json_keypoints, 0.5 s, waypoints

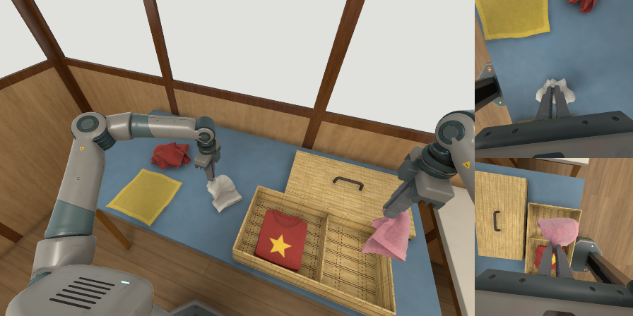R 528 -448 1172, 0 0 -100, -100 0 0, 9. L 609 128 937, 0 0 -100, 100 1 0, 8. Base. Camera 117 -191 1658, 64 26 -72, 38 -92 1
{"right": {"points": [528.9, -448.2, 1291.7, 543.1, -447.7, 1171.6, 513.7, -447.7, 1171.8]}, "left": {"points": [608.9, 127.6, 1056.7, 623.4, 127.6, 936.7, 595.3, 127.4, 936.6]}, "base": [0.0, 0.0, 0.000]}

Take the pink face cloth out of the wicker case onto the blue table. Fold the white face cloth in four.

{"right": {"points": [528.9, -447.9, 1291.9, 540.9, -447.5, 1171.9, 515.9, -447.6, 1172.0]}, "left": {"points": [608.8, 221.9, 969.7, 621.5, 222.1, 849.7, 596.5, 221.9, 849.6]}, "base": [0.0, -0.1, 0.000]}
